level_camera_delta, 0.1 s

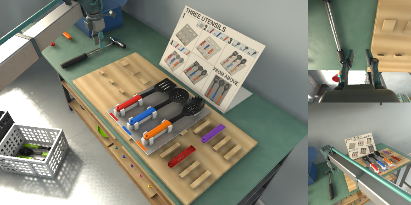R -260 667 1051, 0 100 -1, 69 -1 -73, 35. Base. Camera 776, 0 71 70, 100 0 0

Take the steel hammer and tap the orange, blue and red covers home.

R469509565501498500500 B500500500
